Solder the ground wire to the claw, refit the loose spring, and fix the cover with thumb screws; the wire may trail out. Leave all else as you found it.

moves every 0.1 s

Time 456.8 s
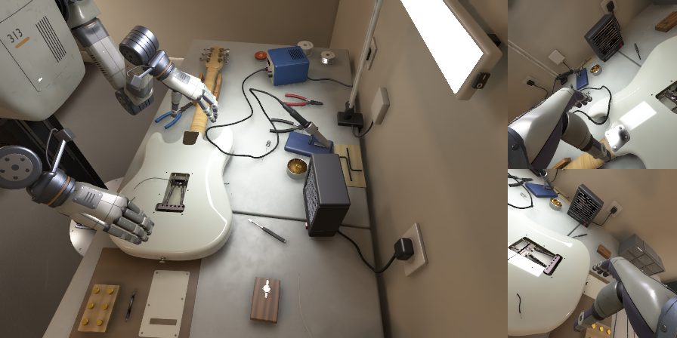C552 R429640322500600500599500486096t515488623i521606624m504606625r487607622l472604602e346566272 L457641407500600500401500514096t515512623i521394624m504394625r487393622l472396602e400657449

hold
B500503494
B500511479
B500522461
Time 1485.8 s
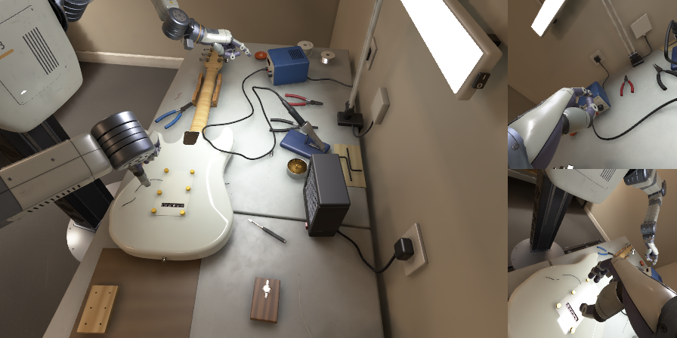C552 R438628347501600500462501592050t515514624i524580626m506579625r490540566l478539560e387576277 L482645485536593509410537479000t533422594i529390621m505460564r490463559l478463554e400573538

R500488482
hold
R500500499500499501500
hold
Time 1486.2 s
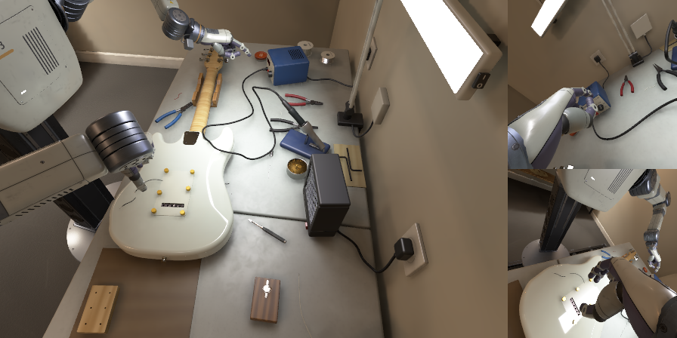C552 R438625343501600499455501589050t515514624i524580626m506579625r490540566l478539560e386575276 L482645485536593509410537479000t533422594i529390621m505460564r490463559l478463554e400573538

hold
hold
hold
hold
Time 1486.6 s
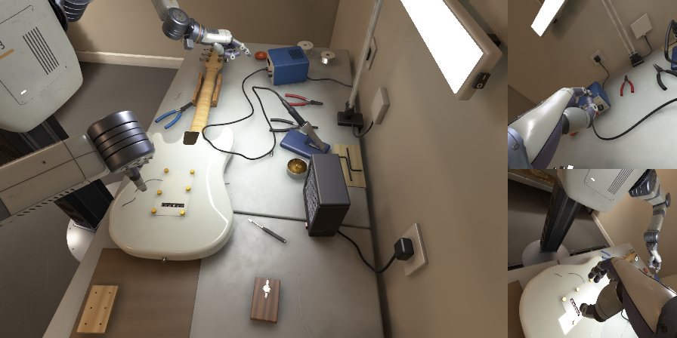C552 R438625343500600500455500589050t515514624i524580626m506579625r490540566l478539560e387575276 L482645485536593509410537479000t533422594i529390621m505460564r490463559l478463554e400573538

R500500501
hold
R500500501
hold
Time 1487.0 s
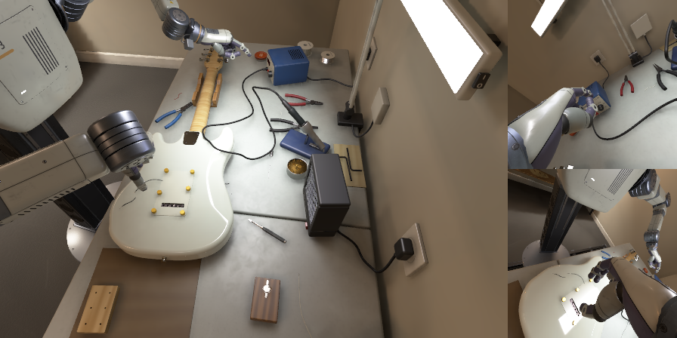C552 R438625343500600500455500589050t515514624i524580626m506579625r490540566l478539560e387575276 L482645485536593509410537479000t533422594i529390621m505460564r490463559l478463554e400573538

hold
Rt502501500i500502500m500501500
Rt523511500i500512500m500509502r500499503
Rt546534490i502534494m500528502r499505528l501498509
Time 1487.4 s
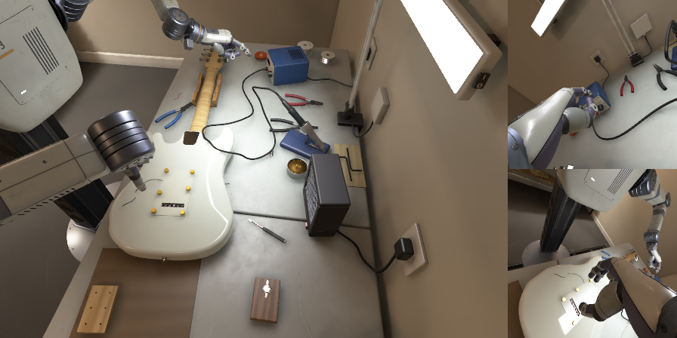C552 R438625343500600500455500589051t522516625i524584626m506582626r490540567l478539560e387575276 L482645485536593509410537479000t533422594i529390621m505460564r490463559l478463554e400573538

Rt550556473i502549482m499550494r495542553l494516537
Rt527567458i502544477m498559477r491587538l483557541
Rt494559459i501524483m498542477r493596500l480578516
Rt485534475i500509491r498561478l484563489
